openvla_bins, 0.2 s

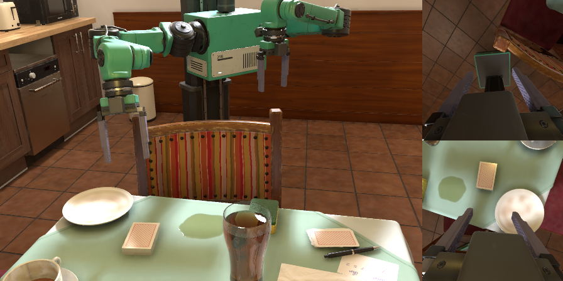R -196 35 951, 12 99 5, -99 11 6, 80. L 191 -172 1269, 3 92 40, -85 24 -48, 80. Camera 557, -3 -92 -40

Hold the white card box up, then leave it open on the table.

139 166 106 110 138 140 255 128 128 128 128 128 128 255
